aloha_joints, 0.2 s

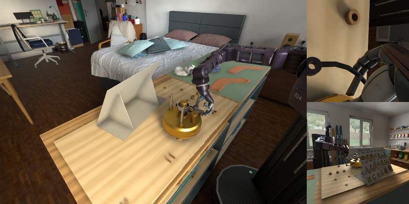R joints 83 52 -95 99 112 -72 -141, 461 -148 71, 42 38 -83, -91 20 -37, 49, tips 12 6 104, 20 68 105, 5 69 105, -8 34 55, -18 33 50. Torso joints 684. Base. Camera 722 469 573, -1 -82 -58, -100 2 -1
[1.447, 0.913, -1.655, 1.723, 1.949, -1.260, -2.462, 0.61, 0.012, 0.006, 0.104, 0.020, 0.068, 0.105, 0.005, 0.069, 0.105, -0.008, 0.034, 0.055, -0.018, 0.033, 0.050, 0.684, 0.000, 0.000, 0.000]

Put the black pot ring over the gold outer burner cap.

[1.491, 0.894, -1.698, 1.711, 1.972, -1.281, -2.438, 0.61, 0.012, 0.008, 0.104, 0.020, 0.068, 0.105, 0.005, 0.068, 0.105, -0.008, 0.033, 0.055, -0.017, 0.033, 0.050, 0.683, 0.000, 0.000, 0.000]
